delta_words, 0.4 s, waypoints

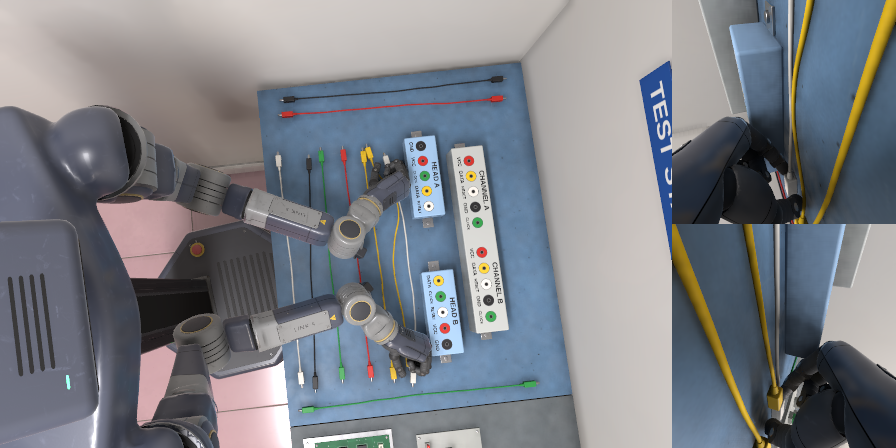R 164 1181 -193, 7 57 -82, 100 0 8, 12, tips 15 28 124, 15 66 125, 6 43 74, -10 40 66, -22 39 60. L 114 1180 260, -10 58 81, -99 0 -12, 12, tips 15 -28 124, 15 -66 125, 6 -44 74, -10 -40 66, -22 -39 60. Base. Camera 2012, 0 99 11, 100 0 0

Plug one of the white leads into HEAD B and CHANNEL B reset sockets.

R down 2 near 1 close 7t501505499i501494498m500500497r500500497l501500497 L down 1 near 1 close 7t500495500i500505500m500500500r499500500l500500500 B500500500
